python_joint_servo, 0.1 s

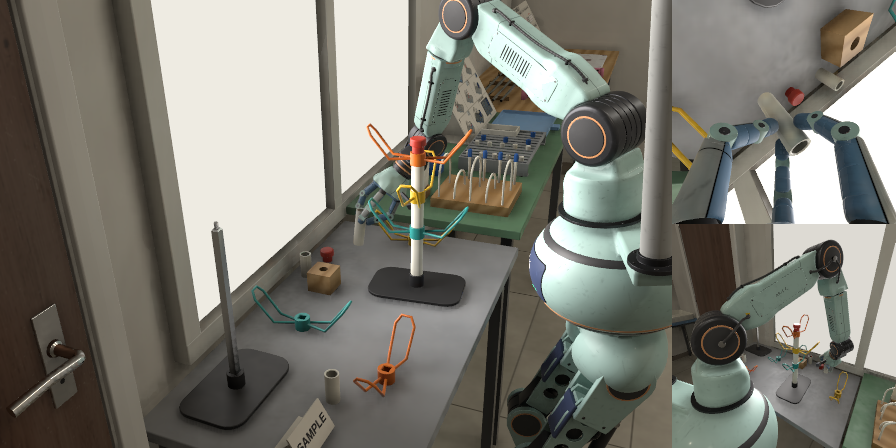R joints 41 50 108 -79 -37 28, 483 -267 107, 62 19 -77, 73 22 64, 22, tips 0 -16 144, 20 9 146, -18 8 145. Torso joints 305. Base. Camera 249 1286 830, 18 -89 -43, -98 -18 -4
arm.servo_j([0.724, 0.880, 1.891, -1.387, -0.652, 0.485])
arm.gripper.move(0.022)
arm.move_thumb(0.000, -0.016, 0.144)
arm.move_index(0.020, 0.009, 0.146)
arm.move_middle(-0.018, 0.008, 0.145)
torso.move(0.305)
base.move(0.000, 0.000, 0.000)

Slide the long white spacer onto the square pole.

arm.servo_j([0.726, 0.865, 1.884, -1.389, -0.648, 0.507])
arm.gripper.move(0.007)
arm.move_thumb(0.000, -0.013, 0.143)
arm.move_index(0.006, 0.006, 0.140)
arm.move_middle(-0.005, 0.006, 0.140)
